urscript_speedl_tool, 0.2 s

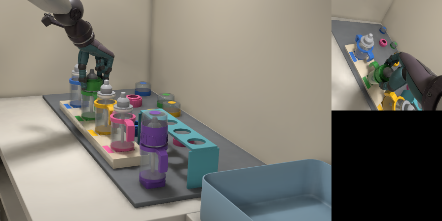R -184 376 1481, -1 100 0, 57 1 82, 51, tips 13 10 124, 24 76 125, 6 75 125, -10 41 58, -21 40 53. Base. Camera 1315, 1 29 96, 100 -4 0

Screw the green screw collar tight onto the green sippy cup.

speedl(in_tool([-0.005, -0.002, 0.003, 0.02, -0.03, 1.20]), a=5)
rq_move(160)
set_thumb([0.005, 0.003, 0.000])
set_index([0.000, 0.000, 0.000])
set_middle([0.000, 0.000, 0.000])
set_ring([-0.005, 0.003, -0.001])
set_little([0.000, 0.000, 0.000])
set_base([0.000, 0.000, 0.00])
